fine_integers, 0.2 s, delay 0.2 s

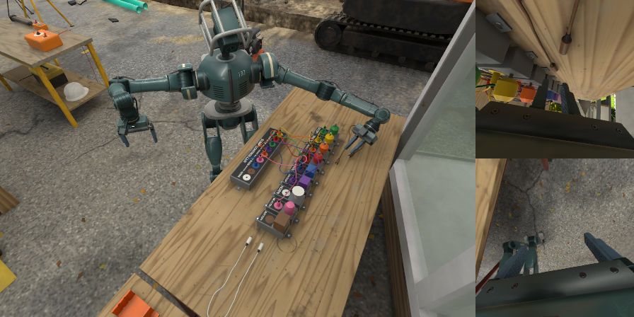R 399 -442 235, 0 0 -100, 0 -100 0, 110. L 508 511 71, 26 -73 -63, 94 33 0, 25. Base. Camera 1271 -150 988, -67 9 -74, 19 98 -4
39917,-44228,23458,-31411,4,-8,11000,50828,51142,7083,13534,19095,-6429,2453,0,0,0

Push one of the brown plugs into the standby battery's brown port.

39893,-44227,23487,-31412,2,-6,11000,51225,49663,5491,13513,19193,-6300,3753,8,-24,2
